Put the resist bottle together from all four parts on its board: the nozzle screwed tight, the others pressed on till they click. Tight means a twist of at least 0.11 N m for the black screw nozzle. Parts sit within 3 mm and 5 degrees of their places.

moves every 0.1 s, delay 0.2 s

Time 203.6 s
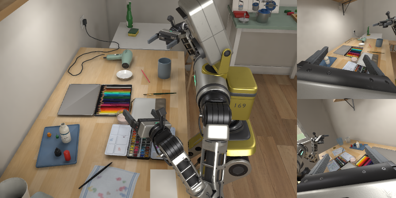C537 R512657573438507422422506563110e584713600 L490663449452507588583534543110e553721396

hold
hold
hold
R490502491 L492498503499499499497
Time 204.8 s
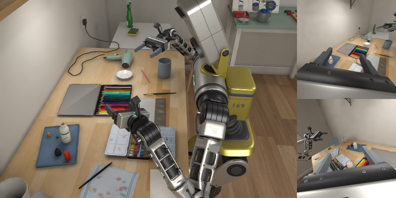C537 R490662556434512426426505567095e578705609 L469662456447516583584526548086e537710387

R462521469502502499496e459497501 L462516508498494494493
R462522469502502498500e453512489 L463519509498494494500
R461524468502503498497e453520480 L463522509497494493494
R462526468503503499500e456523473 L463523509497494493500
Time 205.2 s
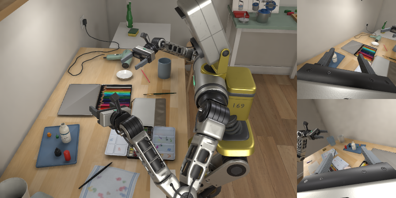C537 R474670541432516428428504569088e564697614 L452667460442524578581520555073e526705388

R462527468503502499496 L464524509498494494493
R462528467502502498500 L465525509498494494500
R463529467502502498496 L465525510498494493493
R463530468503502498500 L465524511498494493500
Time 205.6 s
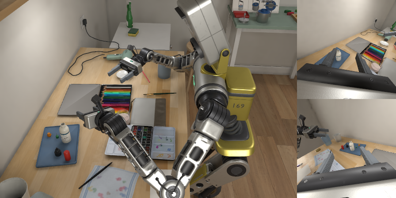C537 R458681528430520431430503571081e546706604 L437676464438532572578514561060e517705394

R463531469503502498497 L465524512498494493493
R464531469502502498500 L465522513497494493500
R464531470502503499497 L464520514497494493493
R464532470502503499500 L464517517498493493500
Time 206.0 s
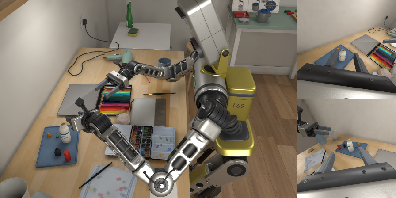C537 R442693514429524433432502573074e533712589 L422687468436541565574508567046e509704403

R464532469502502498496 L464514519498493493492
R464532469503502498500 L465511520497493493500
R465531470503502499500 L467508520497493493497
R471526475502502499500 L473506517498494494500
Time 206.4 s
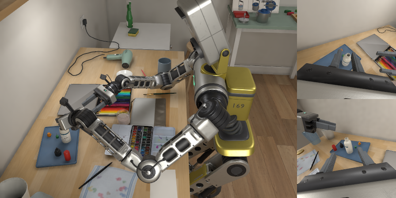C537 R427706501428527436434502575067e523714574 L406694475435550558568503573031e499701415

R478520481501502499500 L481504513499496496500
R488512489 L490502508
R496505496501500499503
hold
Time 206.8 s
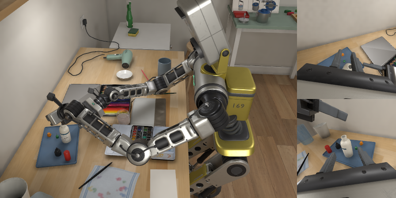C537 R414717490427530439436500577067e516711561 L394697482435557551562500579028e491693427

R500500501500500500495
R500501500
hold
hold
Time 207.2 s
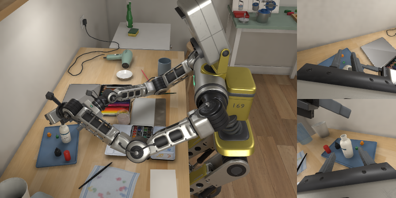C537 R413718489427531439436500577067e515711560 L394697483435557551562500579028e491692429

R493502495500500500496
R487505489500500500490
R482508484
R480510483500500500496
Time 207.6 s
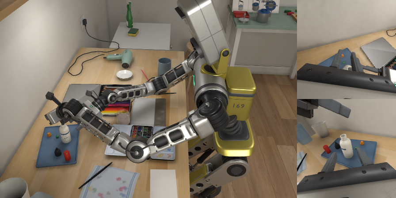C537 R412719489427531439436500577062e514710559 L394697483435557551562500579028e491692429

R481509485
R485507488
R492503493
R497501498
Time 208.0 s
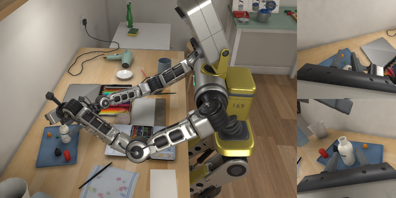C537 R404722482427531439436500577052e508703550 L394697482435557550561500579028e491693429

hold
R500501500500501500478
R500500500
hold
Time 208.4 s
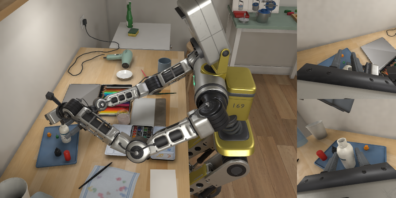C537 R402723480427531439436500577052e506701546 L394697483435557551562500579028e491692429

hold
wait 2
R500490500
R502480501500499500500
R511472504500497500500
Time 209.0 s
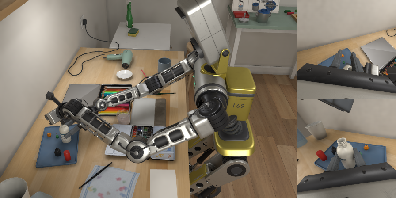C537 R402723480427531439436500577041e507701546 L394697482435557551562500579028e491692429

R522474508500495500500 L500501500500499500500
R530483512500494500500 L502507498499497500500
R535493513500492500500 L504515498499495499500e508515505
R538499513500491499500 L501529500500492499500e511524517
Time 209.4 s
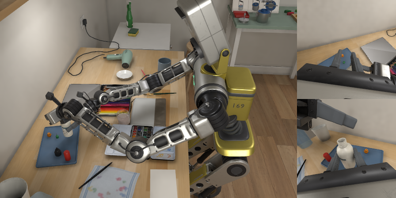C537 R407714482429531437434500575041e508703553 L394697482435557550561500579028e491693429

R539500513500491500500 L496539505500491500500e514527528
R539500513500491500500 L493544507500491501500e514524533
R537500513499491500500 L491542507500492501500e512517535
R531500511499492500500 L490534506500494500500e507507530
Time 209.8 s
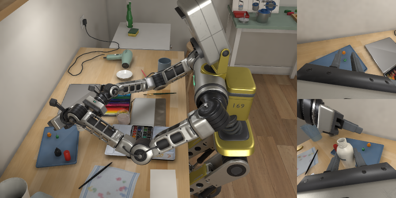C537 R422712488436532430426500567041e515708567 L394708483431558543553500585028e495701435

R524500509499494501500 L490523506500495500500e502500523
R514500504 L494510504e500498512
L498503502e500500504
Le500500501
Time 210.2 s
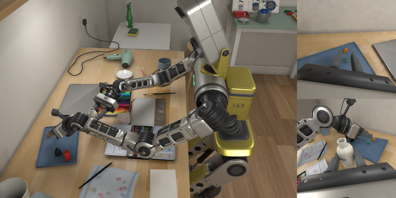C537 R435712493444531423419500559041e522711578 L390723485427557537544500590028e498705447

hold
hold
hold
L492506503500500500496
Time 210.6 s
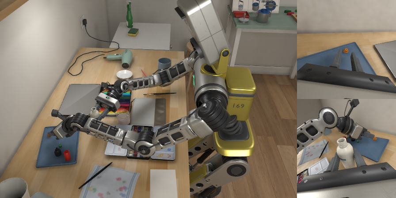C537 R436712493445531423419500558041e523711579 L389724486426557536544500590028e498705448

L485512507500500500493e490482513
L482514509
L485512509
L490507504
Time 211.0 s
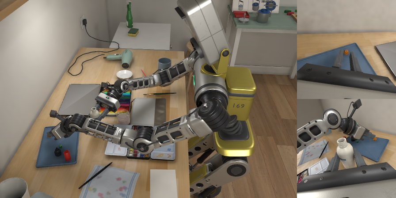C537 R436712493445531423419500558041e523711579 L386726487426557536544500590021e496701451

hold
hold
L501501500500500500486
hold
